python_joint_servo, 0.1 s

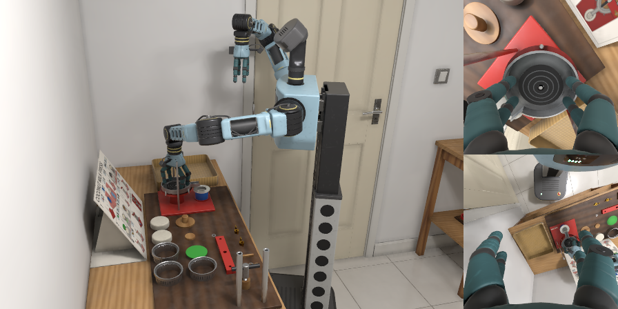R joints 151 44 -98 113 -35 103 163, 281 -132 526, 0 0 -100, 0 100 0, 112, tips 19 -66 131, 19 66 131, -19 66 131, -19 -66 131. L joints 85 21 -107 75 -89 71 30, 527 89 117, 0 0 -100, 91 -42 0, 74, tips 19 45 131, 19 -45 131, -19 -45 131, -19 45 131. Torso joints 777. Base. Camera 87 1698 967, 11 -91 -40, -99 -13 1
right.servo_j([2.640, 0.760, -1.715, 1.980, -0.618, 1.805, 2.852])
right.gripper.move(0.112)
right.move_thumb(0.019, -0.066, 0.131)
right.move_index(0.019, 0.066, 0.131)
right.move_middle(-0.019, 0.066, 0.131)
right.move_ring(-0.019, -0.066, 0.131)
left.servo_j([1.491, 0.360, -1.862, 1.301, -1.561, 1.243, 0.520])
left.gripper.move(0.074)
left.move_thumb(0.019, 0.045, 0.131)
left.move_index(0.019, -0.045, 0.131)
left.move_middle(-0.019, -0.045, 0.131)
left.move_ring(-0.019, 0.045, 0.131)
torso.move(0.777)
base.move(0.000, 0.000, 0.000)

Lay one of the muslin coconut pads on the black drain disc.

left.servo_j([1.499, 0.363, -1.859, 1.309, -1.558, 1.250, 0.522])
left.gripper.move(0.073)
left.move_index(0.019, -0.045, 0.132)
left.move_middle(-0.019, -0.044, 0.132)
left.move_ring(-0.019, 0.044, 0.131)
